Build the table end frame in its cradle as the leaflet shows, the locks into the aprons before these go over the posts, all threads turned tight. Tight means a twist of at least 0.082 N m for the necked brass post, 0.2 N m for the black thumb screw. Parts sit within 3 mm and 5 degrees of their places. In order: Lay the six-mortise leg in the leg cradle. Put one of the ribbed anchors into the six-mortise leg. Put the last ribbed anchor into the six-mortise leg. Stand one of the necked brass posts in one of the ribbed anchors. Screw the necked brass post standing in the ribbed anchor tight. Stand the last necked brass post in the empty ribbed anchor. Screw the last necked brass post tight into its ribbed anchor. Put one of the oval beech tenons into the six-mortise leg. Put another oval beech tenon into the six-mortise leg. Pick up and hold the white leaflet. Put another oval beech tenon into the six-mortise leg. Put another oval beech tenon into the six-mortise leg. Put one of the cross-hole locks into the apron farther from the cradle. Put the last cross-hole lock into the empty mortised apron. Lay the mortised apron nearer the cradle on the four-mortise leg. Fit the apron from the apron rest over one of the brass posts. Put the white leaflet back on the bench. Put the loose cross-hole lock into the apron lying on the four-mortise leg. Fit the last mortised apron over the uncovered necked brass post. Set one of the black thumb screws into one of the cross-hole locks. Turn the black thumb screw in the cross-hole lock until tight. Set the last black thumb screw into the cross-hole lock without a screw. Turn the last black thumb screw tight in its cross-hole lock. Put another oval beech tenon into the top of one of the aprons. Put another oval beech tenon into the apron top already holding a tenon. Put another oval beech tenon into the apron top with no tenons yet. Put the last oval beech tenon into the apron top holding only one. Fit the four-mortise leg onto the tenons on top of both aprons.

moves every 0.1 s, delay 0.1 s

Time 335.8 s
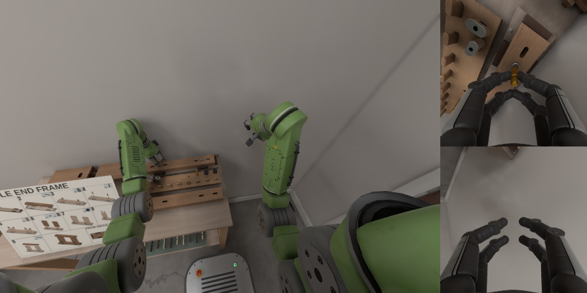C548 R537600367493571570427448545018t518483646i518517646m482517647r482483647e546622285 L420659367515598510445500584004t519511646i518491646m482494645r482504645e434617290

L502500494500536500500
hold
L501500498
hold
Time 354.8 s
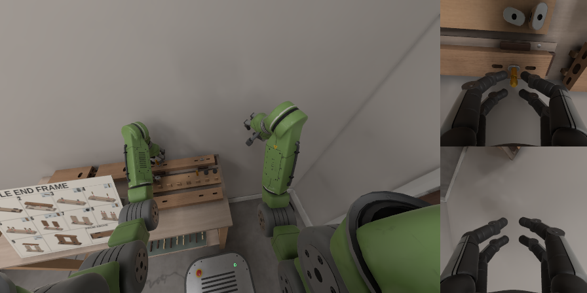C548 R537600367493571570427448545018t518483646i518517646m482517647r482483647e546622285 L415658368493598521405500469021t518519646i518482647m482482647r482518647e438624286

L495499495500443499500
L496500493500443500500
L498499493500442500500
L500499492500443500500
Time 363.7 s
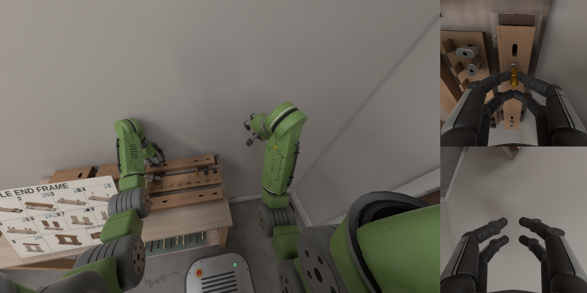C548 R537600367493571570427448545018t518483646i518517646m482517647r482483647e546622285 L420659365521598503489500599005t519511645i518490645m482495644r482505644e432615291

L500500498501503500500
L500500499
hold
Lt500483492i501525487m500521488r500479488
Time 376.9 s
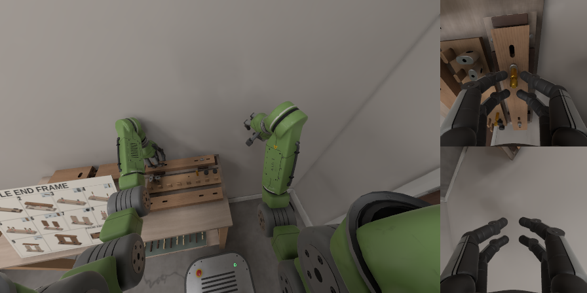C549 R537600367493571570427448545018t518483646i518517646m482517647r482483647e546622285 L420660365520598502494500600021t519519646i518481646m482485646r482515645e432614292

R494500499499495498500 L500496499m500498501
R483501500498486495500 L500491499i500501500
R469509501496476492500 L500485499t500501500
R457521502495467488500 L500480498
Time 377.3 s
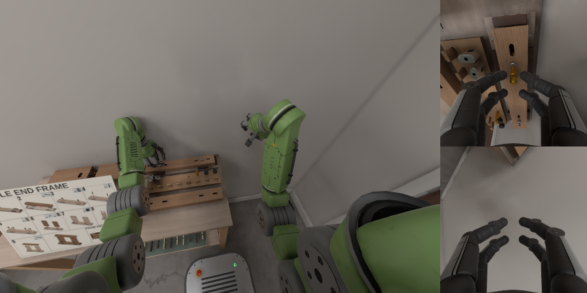C549 R533601368488573567420453536018t518483646i518517646m482517647r482483647e545621285 L420657365520598502494499600021t519518646i518481647m482482647r482518646e432613292

R460523501496470489500 L500482499
R478513499498484494500 L500491499
L501497499
hold
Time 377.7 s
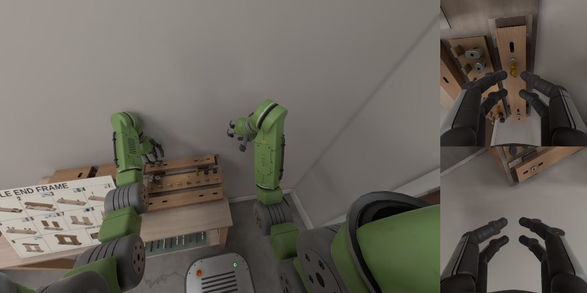C549 R520608368477578558407465510018t518483646i518517646m482517647r482483647e543620286 L420652365520598502494499600021t519519646i518482646m482482647r482518646e432610293

hold
hold
hold
R501499500
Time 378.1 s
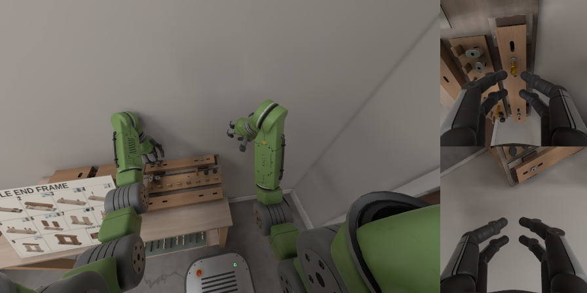C548 R520608368477578558407465510018t518483646i518517646m482517647r482483647e543620286 L420652365520598502494499600021t519519646i518482646m482482647r482518646e432610293

hold
L500499498
R501500498
hold
R497502498500498499500 L500497498501501500500i500501500m500501499
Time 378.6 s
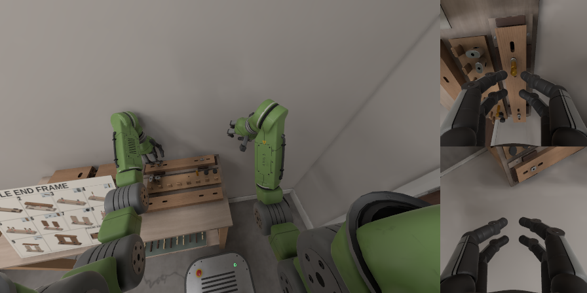C549 R520608368477578558407465510018t518483646i518517646m482517647r482483647e543620286 L420652365520598502494499600021t519519646i518482646m482482647r482518646e432610293

R479514498498486494500 L496488492507503503500t500499500m500500499
R459528498496474489500 L493480485511507508500m500500499
R449536495495468487500 L494486485508515515500m500499500
R447538493495467488500 L499495488501519518500
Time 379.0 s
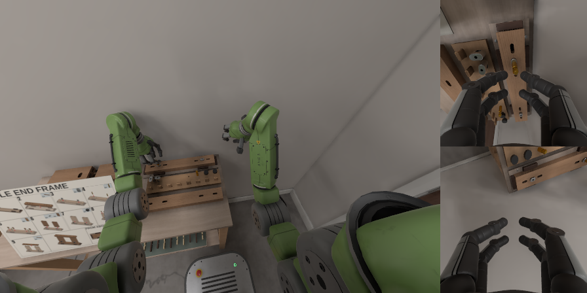C549 R512614367473582551404472494018t518483646i518517646m482517647r482483647e540621286 L419648362516598509499491600020t519518646i518482646m482482646r482518646e433612288

R449541491494466489500 L507498483496507506500
R450542490494465490500 L513495476495492490500
R451542487494464490500 L511493480493484484500
R451542485495462489500 L506494488492485487500
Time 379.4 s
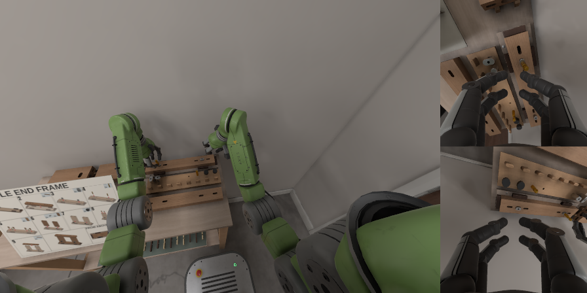C549 R490631363469590529414486451018t518483646i518517646m482517647r482483647e534620288 L420646355509599507509492599019t519518646i518482646m482482646r482518646e436612282

R453543485498460488500 L503496496494491492500
R458542486500460487500
R470536489502470490500e481494502 Le501485497
R482527493502481493500e489498499
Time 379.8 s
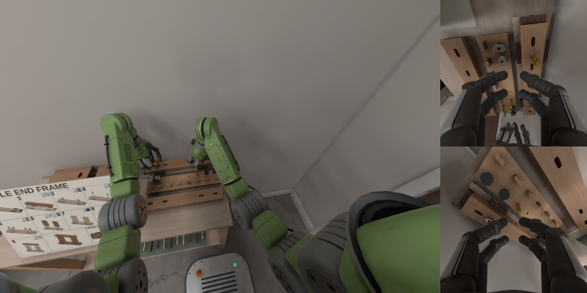C549 R471649357476597508450495413018t518483646i518517646m482517647r482483647e525618291 L423645353521598502494499600019t519518646i518482646m482482646r482518646e435608283

R493515495502491497500 L502498498
hold
hold
Le502489497
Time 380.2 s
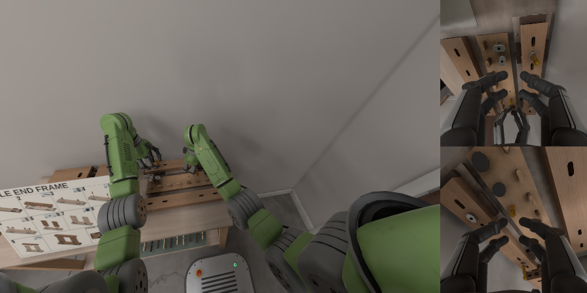C549 R467656355481598506466500406018t518483646i518517646m482517647r482483647e522618291 L423644353521598502494500600019t519518646i518482646m482482646r482518646e435608283

hold
hold
R502505500
R502512500
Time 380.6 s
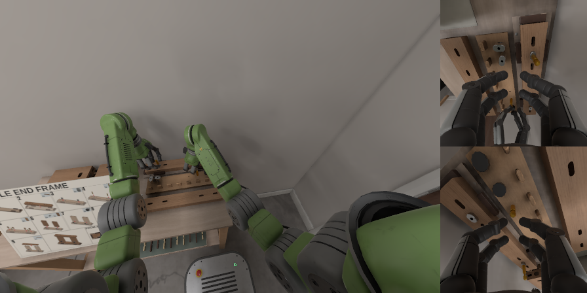C549 R467657355481598507466500406018t518483646i518517646m482517647r482483647e522618291 L423644353521598502494500600019t519518646i518482646m482482646r482518646e435608283

R502518500
R502521499
R502518499
R501513499
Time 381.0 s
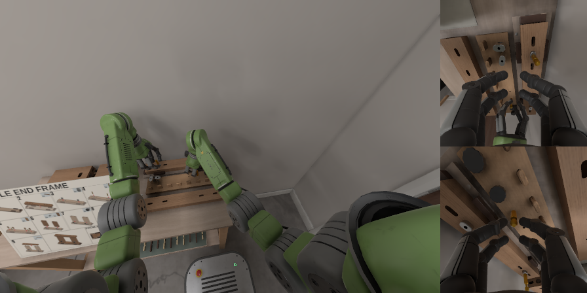C549 R467664355481598506466500406018t518483646i518517646m482517647r482483647e522620290 L423644353521598502494500600019t519518646i518482646m482482646r482518646e435608283

R501506499
hold
hold
hold
Rt500505500i500495500m500495500r500506500
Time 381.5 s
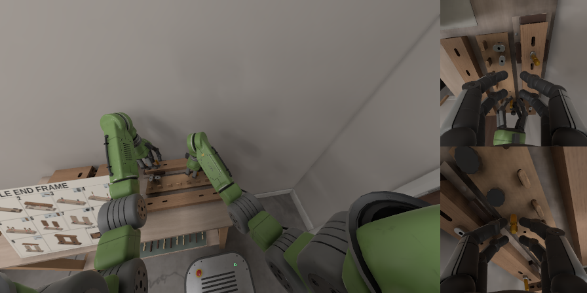C549 R467667355481598507466500406018t518483646i518517646m482517647r482483647e523622289 L423644353521598502494500600019t519518646i518482646m482482646r482518646e435608283

hold
Rt500505500m500495500r500506500
Rt500505500i500495500m500495500r500506499
Rt500501500i500499500m500495500r500506500
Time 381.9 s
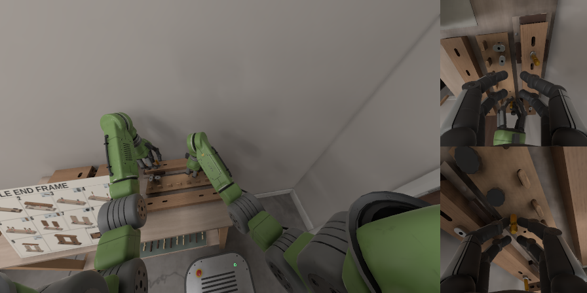C549 R467667355481598507466500406010t518488647i518514647m482512647r482489647e523622289 L423644353521598502494500600019t519518646i518482646m482482646r482518646e435608283

Rt500499500m500495500r500506500
Rm500495500r500505500
Rt500504498i500495498m500497498r500503498
Rt500510496i500487495m500490495r500510494
